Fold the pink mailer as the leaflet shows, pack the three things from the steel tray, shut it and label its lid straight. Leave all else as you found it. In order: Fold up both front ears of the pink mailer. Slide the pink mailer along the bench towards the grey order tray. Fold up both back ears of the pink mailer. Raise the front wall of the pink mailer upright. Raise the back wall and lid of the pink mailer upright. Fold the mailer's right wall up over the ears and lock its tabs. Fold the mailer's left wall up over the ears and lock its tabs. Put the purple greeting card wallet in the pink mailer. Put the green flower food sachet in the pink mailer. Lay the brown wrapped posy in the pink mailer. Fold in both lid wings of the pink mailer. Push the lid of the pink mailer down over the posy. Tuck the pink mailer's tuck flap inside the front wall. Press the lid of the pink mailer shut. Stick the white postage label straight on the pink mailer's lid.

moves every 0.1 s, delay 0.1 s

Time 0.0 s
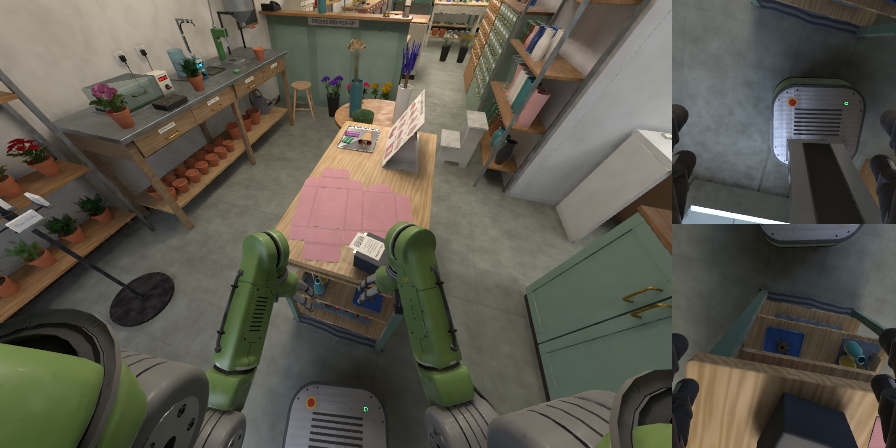C550 R532654312500600500400500509126t518426647i518574647m482574647r482426647e546619242 L460660313500600500600500491126t518574647i518426647m482426647r482574647e447619240

hold
R499498512505500501500 L501499512505500499500
R498496532512500502500 L503498533512500498500
R499493547516500503500e497517522 L504496548516500497500e502511511
R501491553516500503500 L503495553516500497500
R503488553514500503500 L502494554514500497500
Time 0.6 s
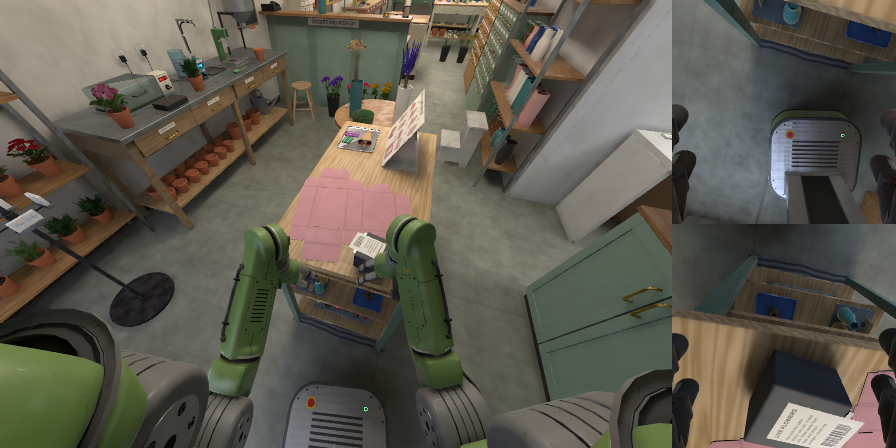C550 R531651331496598520401494508126t518426647i518574647m482574647r482426647e544625251 L462659331503598519600498491126t518574647i518426647m482426647r482574647e448623247

R505485552513500503500 L500493554513500497500
R508484550511500502500e500497532 L499492552511500498500
R510483546508500501500 L497492548508500499500
R508486532505500501500 L497493534505500499500
R504493514 L498496515
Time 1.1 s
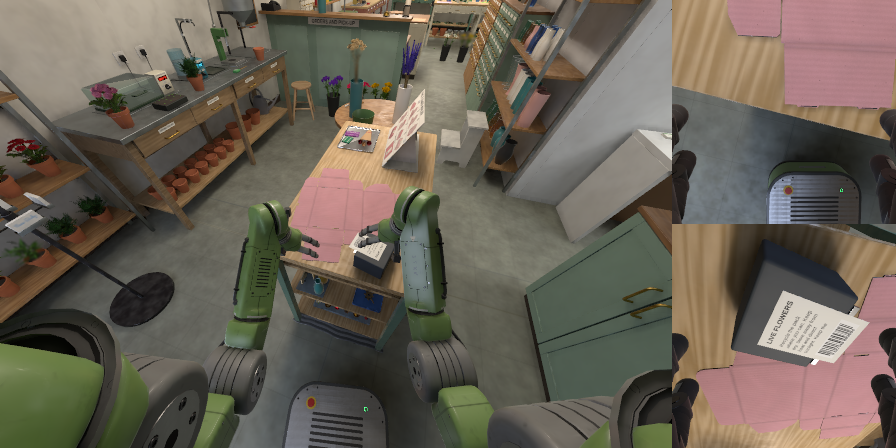C550 R535644356493594534401490507126t518426647i518574647m482574647r482426647e544624268 L461656357507594534599497490126t518574647i518426647m482426647r482574647e450625264

Le500519508
hold
L500499497501500500500
hold
hold
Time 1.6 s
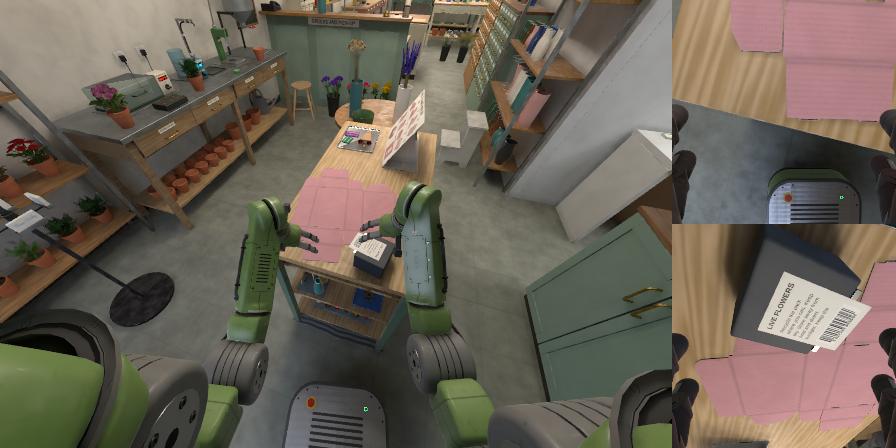C550 R535643357493593535401490507126t518426647i518574647m482574647r482426647e544624269 L461655358507593535599496491126t518574647i518426647m482426647r482574647e450626265

hold
L500499500
hold
hold
hold
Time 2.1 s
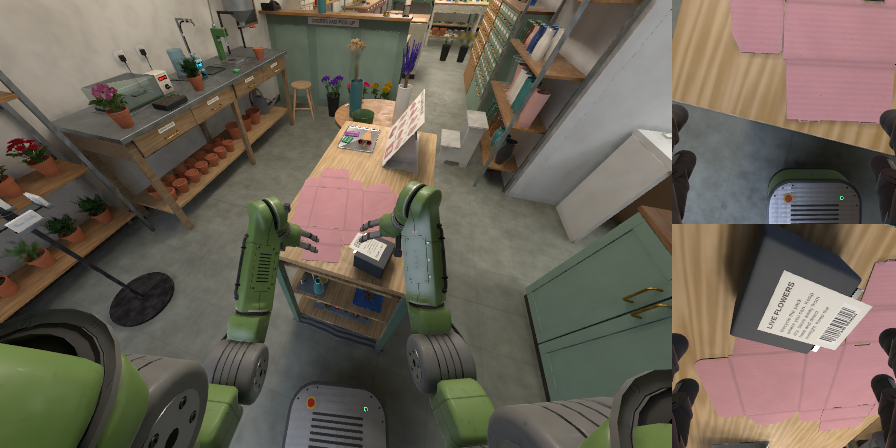C550 R535643357493593535401490507126t518426647i518574647m482574647r482426647e544624268 L461655358507593535599496491126t518574647i518426647m482426647r482574647e450626265

R500499499
hold
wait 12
L500500499501499500500
L500502500501498501500
L499503501502497501500
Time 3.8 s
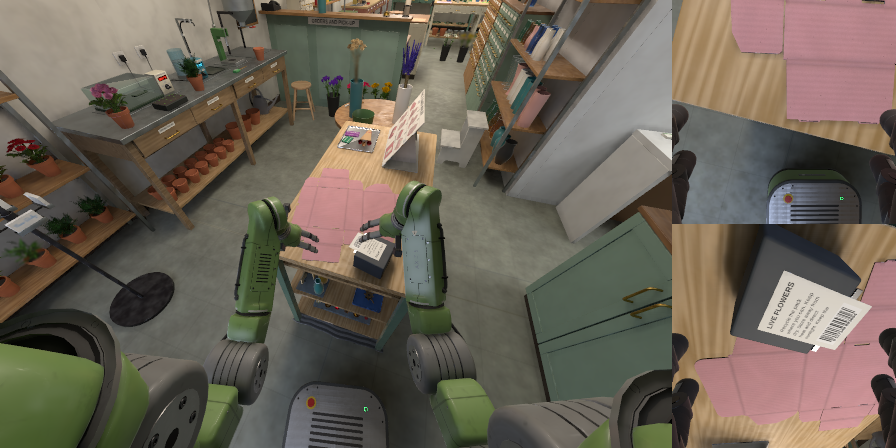C550 R535643357493593535401490507126t518426647i518574647m482574647r482426647e544624268 L461656358506593536600497491126t518574647i518426647m482426647r482574647e450626264

L498504502503495501500
L498506502504494501500
L498507503505493501500e500504493
L498507504507492500500e500503491
L499508505508491500500e500504489
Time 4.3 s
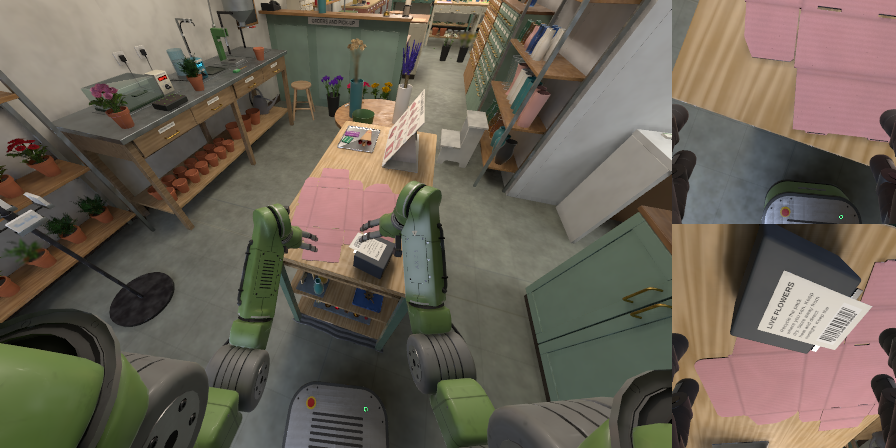C550 R535643357493593535401490507126t518426647i518574647m482574647r482426647e544624268 L459659360500590543600499502126t518574647i518426647m482426647r482574647e450629261

L500508505509491499500e500506488
L500507505510490498500e499506487
L501506506512489497500e499506484
L504506506514490496500e498507484
Re500500501 L507504505515490494500e498508482
